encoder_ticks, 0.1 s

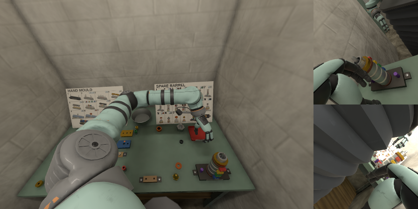R joints -48 20 -5 132 89 -59 -66, 155 -175 13, 24 27 -93, 51 78 36, 81, tips 13 -10 103, 18 89 104, 3 90 105. L joints 59 57 -52 100 130 -83 -31, 439 143 184, 0 0 -100, 18 98 0, 35, tips 12 -15 104, 20 -63 105, 5 -63 105. Torso joints 296. Base. Head 45 36. Camera 91 63 637, 53 57 -63, 70 -71 -5
1501,2274,1992,3550,3062,1375,1300,81,13,-10,103,18,89,104,3,90,105,2715,2697,1458,3184,3525,1103,1699,35,12,-15,104,20,-63,105,5,-63,105,296,0,0,2048,2559,2458

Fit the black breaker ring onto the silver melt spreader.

1501,2274,1992,3551,3061,1375,1301,81,13,-10,103,18,89,104,3,90,105,2655,2722,1473,3144,3523,1110,1630,36,12,-15,104,20,-63,105,5,-64,105,296,0,0,2048,2558,2458
